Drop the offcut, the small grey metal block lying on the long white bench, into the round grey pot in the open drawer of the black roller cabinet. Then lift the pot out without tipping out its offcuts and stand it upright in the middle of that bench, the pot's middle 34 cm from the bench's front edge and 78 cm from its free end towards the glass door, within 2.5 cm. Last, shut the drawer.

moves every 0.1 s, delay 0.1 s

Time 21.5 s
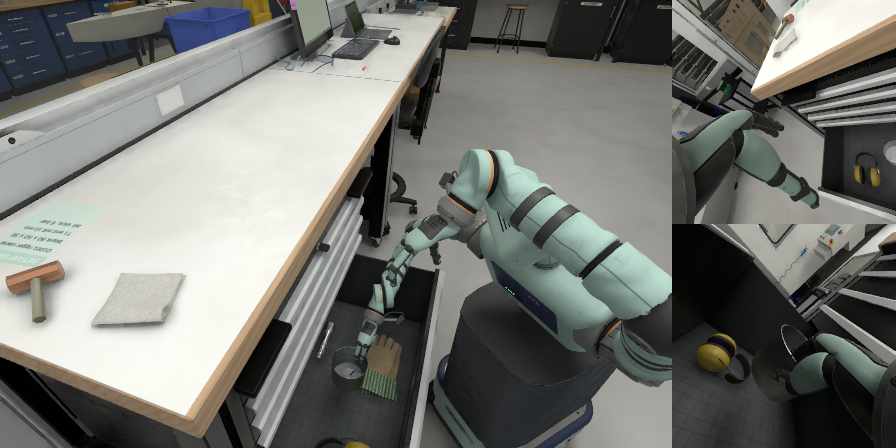C538 R521759413483594472450467420000t516542601i517552607m504549606e575709507 L536617368500600500590500544081t513510603i518411604m503410605e603590321

R500492500e499495499 L503492500500500501500e502495501
R500483499499500501500e497486499 L505484501e507484503
R500475499e497477498 L506476502500500501500e509475506
R501471500500500501500e497473498 L505471501500500501500e508472507
R501471500500500501500e497472499 L503471500e507474506
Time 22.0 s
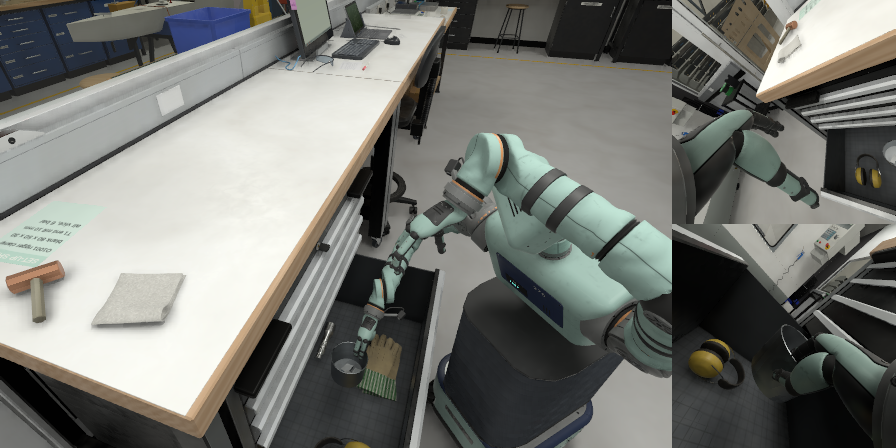C538 R521750413481594470451465420000t516542601i517552607m504549606e575703507 L538608369499600499590501544081t513510603i518411604m503410605e607583324

R501476500e497474498 L501477499e504477505
R500479500e498475497 L499480498e503479504
R501480500e499475496 L500481499e503479503
R501479500e499474496 L502480500e503478503
R501478500e498473496 L501479499e503478504
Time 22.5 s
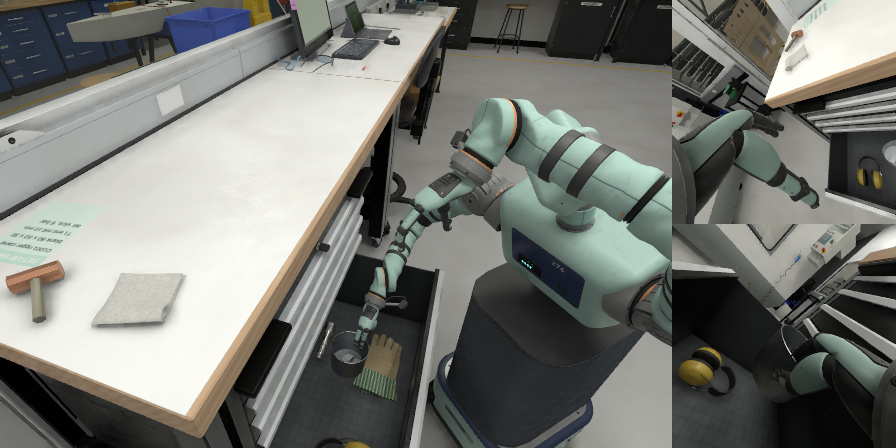C538 R521738413481594470451465420000t516542601i517552607m504549606e575688507 L537596369499600499590501544081t513510603i518411604m503410605e611568327

R502480500e498474496 L500481498e502480504
R502482500e498475496 L499483498e501482503
R502485500500500499500e498476495 L498487498e499484502
Re498481494 L499493498500500499500e498489500
R502498500501500499500 L500499498
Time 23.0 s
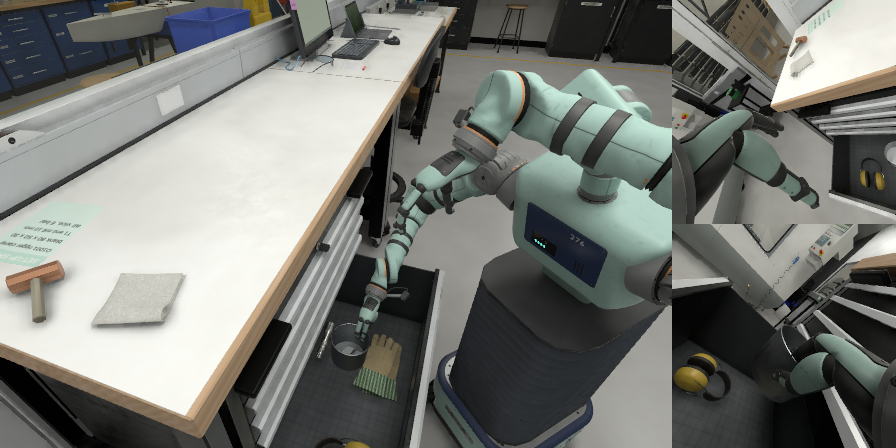C538 R521729413482594470450465420000t516542601i517552607m504549606e575672504 L536587369500600500590500544081t513510603i518411604m503410605e613555329

hold
L500499499
R500496500
hold
R502492500499499501500
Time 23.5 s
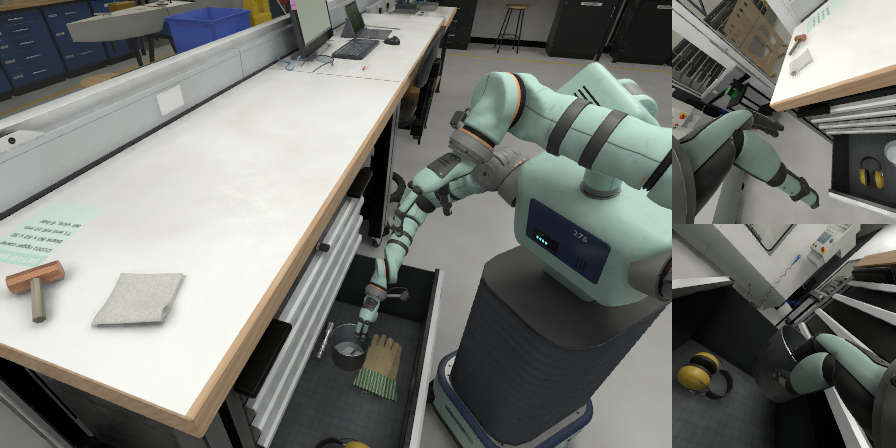C538 R521730413482594471450466420000t516542601i517552607m504549606e575672504 L536588368500600499590500544081t513510603i518411604m503410605e612555329

R502484500500498501500
R501474500500496501500
R501464501499495500500
R501455501499495500500
R502448501500494501500
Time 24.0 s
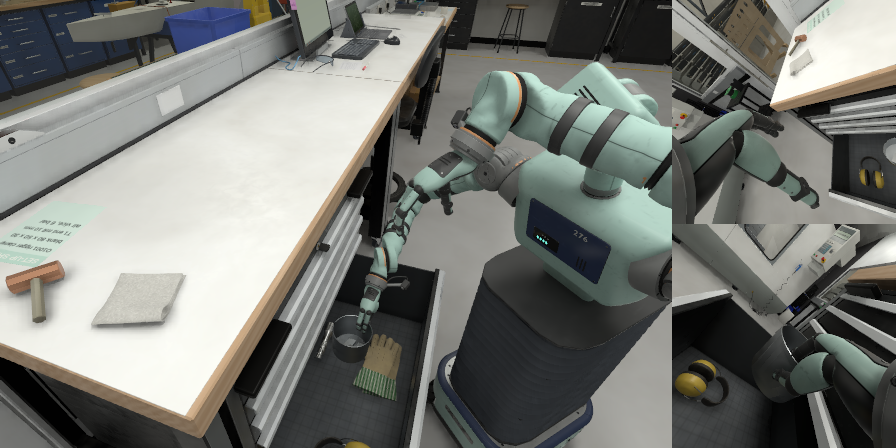C538 R521715414484594470456466417000t516542601i517552607m504549606e568661510 L536588368500600499590500544081t513510603i518411604m503410605e612555329

R503445500500494500500
R503444500499495500500
R503444500499497500500
R503444500500498500500
R503444499499498500500
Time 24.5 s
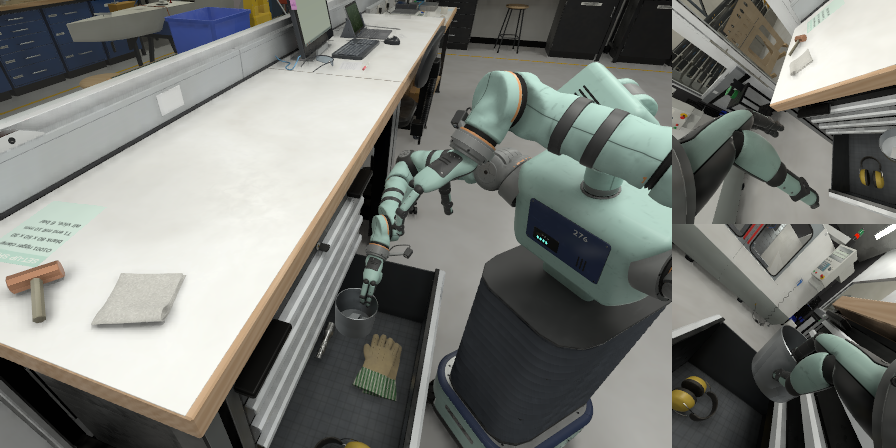C538 R523689414486594469462466414000t516542601i517552607m504549606e561644516 L536588368500600499590500544081t513510603i518411604m503410605e612555329

R503444499
R503444499
R504444499500501500500
R504445499500502500500
R504445499500503500500
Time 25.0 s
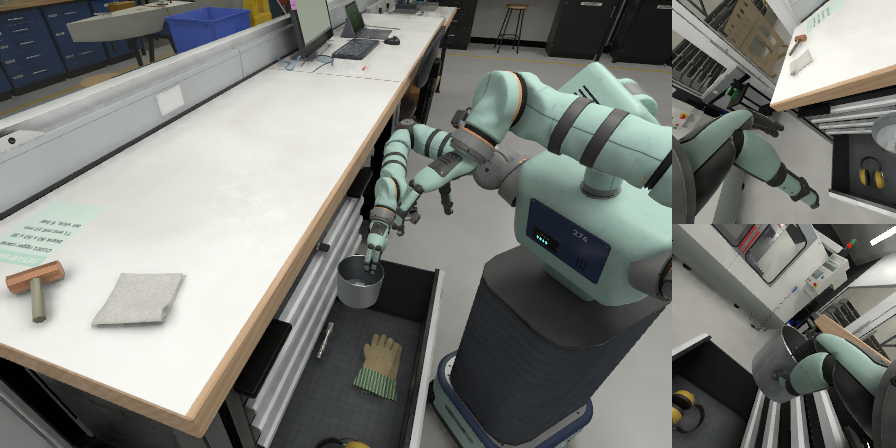C538 R524656414486594469462466414000t516542601i517552607m504549606e557615519 L536588368500600499590500544081t513510603i518411604m503410605e612555328

R504445498499504501500
R504445498499504501500
R503445500500504500500
R501445503500505500500
R497447509499507500500
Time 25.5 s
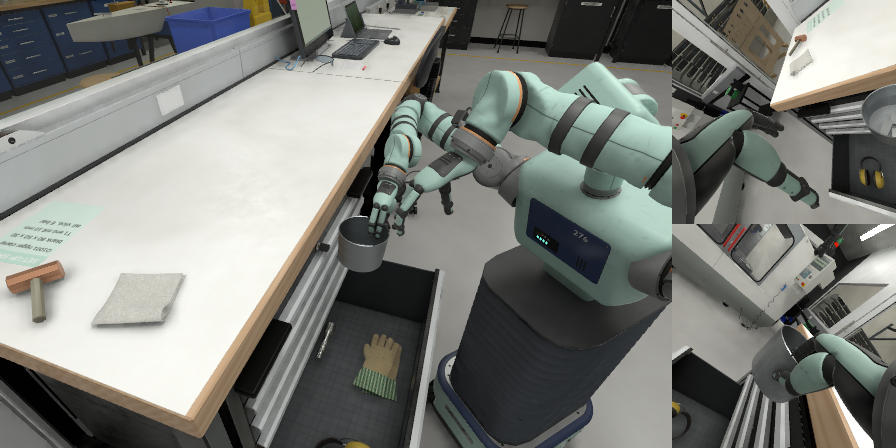C538 R525629414483594470456466417000t516542601i517552607m504549606e559600518 L536588368500600499590500544081t513510603i518411604m503410605e612555329

R491451517499509500500
R485458524500511500500
R479467531500513499500
R474476537500515499500
R471485541500515500500
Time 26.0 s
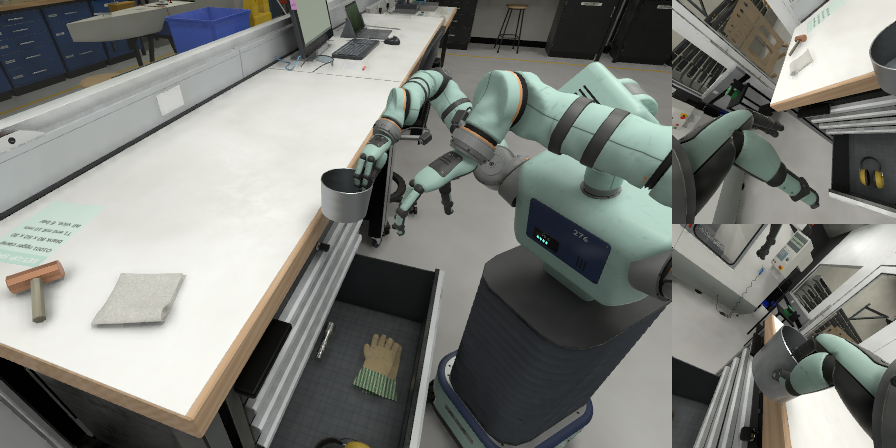C538 R516607426479594474439466428000t516542601i517552607m504549606e573582519 L536588368500600499590500544081t513510603i518411604m503410605e612555329

R470493542500514500500
R470497542500515499500
R470499542501515499500
R469499542501515500500
R469499542501515500500
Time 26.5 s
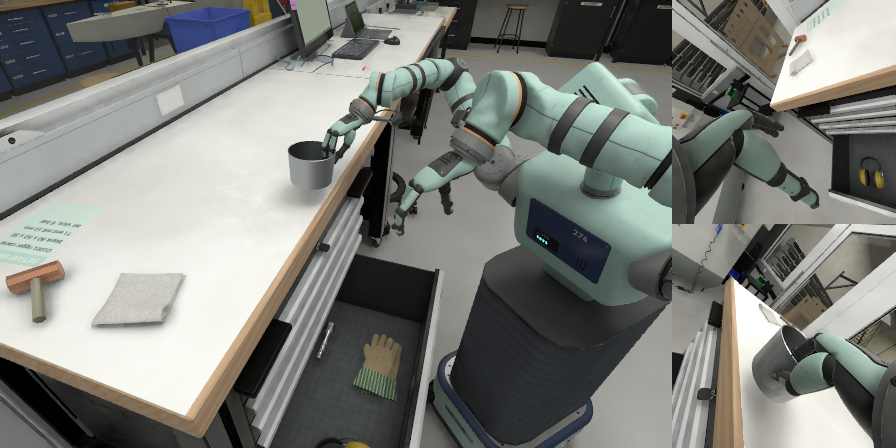C538 R498605450475595480421468448000t516542601i517552607m504549606e583575520 L536588368500600499590500544081t513510603i518411604m503410605e612555328

R470499542501515500500
R470499542501515499500
R469499541501514499500
R469500541501514500500
R469500542501515500500
